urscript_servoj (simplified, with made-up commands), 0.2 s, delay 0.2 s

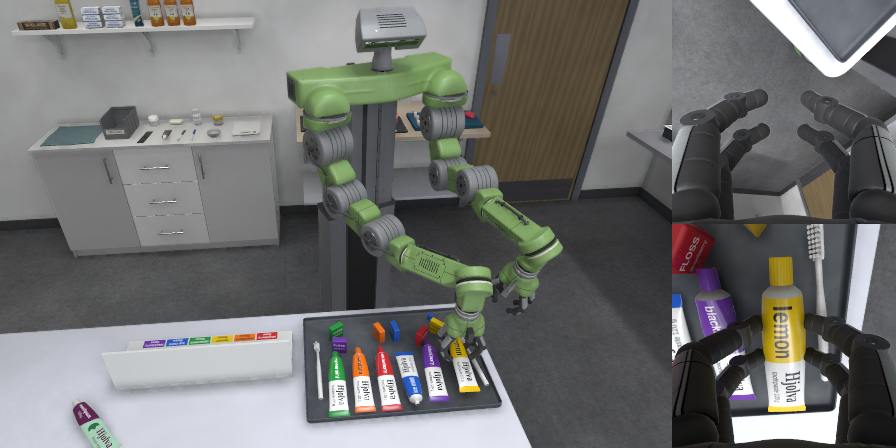R joints -13 28 36 39 54 -135 -4, 603 -60 50, -7 4 -100, 38 93 1, 31, tips 18 -24 146, 18 23 146, -18 26 146, -18 -26 146. L joints -10 31 64 1 60 -150 92, 560 119 121, -30 8 -95, -90 -35 25, 28, tips 18 22 146, 18 -22 146, -18 -22 146, -18 22 147. Torso joints 772. Base. Camera 1247 -691 1005, -77 34 -55, 41 91 -1
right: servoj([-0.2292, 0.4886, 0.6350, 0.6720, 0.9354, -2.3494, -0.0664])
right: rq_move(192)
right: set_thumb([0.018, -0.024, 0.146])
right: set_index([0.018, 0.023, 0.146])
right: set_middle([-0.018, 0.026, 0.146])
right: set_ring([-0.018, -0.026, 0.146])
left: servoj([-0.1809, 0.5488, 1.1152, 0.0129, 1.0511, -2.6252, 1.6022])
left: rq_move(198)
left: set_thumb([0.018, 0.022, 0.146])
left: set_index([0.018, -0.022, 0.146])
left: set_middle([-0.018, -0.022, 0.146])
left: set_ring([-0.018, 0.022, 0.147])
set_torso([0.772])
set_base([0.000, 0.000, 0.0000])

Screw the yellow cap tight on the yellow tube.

right: servoj([-0.2385, 0.4974, 0.5610, 0.6884, 0.8594, -2.2599, -0.1332])
right: rq_move(190)
right: set_thumb([0.018, -0.025, 0.146])
right: set_index([0.018, 0.025, 0.146])
right: set_middle([-0.018, 0.027, 0.146])
right: set_ring([-0.018, -0.027, 0.146])
left: servoj([-0.0889, 0.5997, 1.0128, 0.0123, 0.9378, -2.6372, 2.2146])
left: rq_move(197)
left: set_middle([-0.018, -0.021, 0.146])
set_base([0.000, 0.000, 0.0001])
